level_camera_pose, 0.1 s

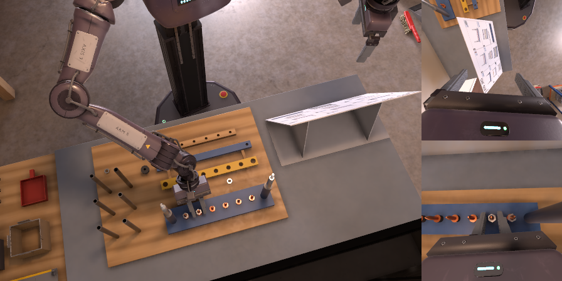R -79 1159 234, 19 82 -54, -95 0 -32, 25. L 356 741 589, 0 100 0, 6 0 100, 110. Base. Camera 1216, -3 92 39, 100 3 0
R480790309519582446405500468025 L589685397500600500506500600110 B500500500

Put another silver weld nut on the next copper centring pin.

R480786309519582445405500468036
